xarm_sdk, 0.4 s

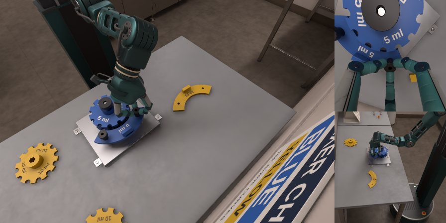R 505 -84 96, 0 1 -100, -7 100 1, 18, tips 0 -17 150, 14 8 150, -16 9 150. Base. Camera 811 -195 575, -42 32 -85, 65 76 -3
arm.set_servo_cartesian([505.2, -84.3, 96.4, 179.4, 0.1, -176.1])
arm.set_gripper_position(102)
arm.move_thumb(0.0, -16.9, 149.6)
arm.move_index(13.8, 8.0, 149.6)
arm.move_middle(-16.0, 9.2, 150.4)
base.move(0.0, 0.0, 0.0)

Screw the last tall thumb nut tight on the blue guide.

arm.set_servo_cartesian([506.7, -85.3, 97.8, 179.7, 0.1, -198.7])
arm.set_gripper_position(113)
arm.move_thumb(0.0, -18.1, 149.7)
arm.move_index(14.9, 8.0, 149.7)
arm.move_middle(-17.0, 9.3, 150.5)
